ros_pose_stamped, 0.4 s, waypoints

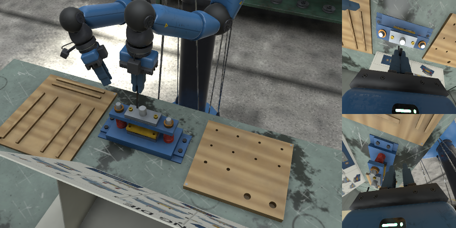R 399 -245 127, 10 38 -92, -93 -29 -23, 22. L 504 -92 223, 8 -7 -99, 8 100 -6, 5. Base. Camera 1111 138 842, -64 -14 -75, -22 98 1
right_pose: {position: {x: 0.3992, y: -0.2453, z: 0.1271}, orientation: {x: -0.801, y: 0.564, z: 0.069, w: 0.190}}
right_gripper: {position: 0.0223}
left_pose: {position: {x: 0.5037, y: -0.0919, z: 0.2235}, orientation: {x: 0.038, y: 0.998, z: -0.031, w: 0.043}}
left_gripper: {position: 0.0053}
base: {forward: 0.0000, left: 0.0000, turn_left: 0.000}

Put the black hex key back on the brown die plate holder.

right_pose: {position: {x: 0.3992, y: -0.2459, z: 0.1275}, orientation: {x: -0.801, y: 0.564, z: 0.069, w: 0.191}}
left_pose: {position: {x: 0.5163, y: -0.0481, z: 0.2075}, orientation: {x: 0.057, y: 0.998, z: -0.020, w: 0.035}}
left_gripper: {position: 0.0005}
base: {forward: -0.0005, left: 0.0001, turn_left: 0.000}
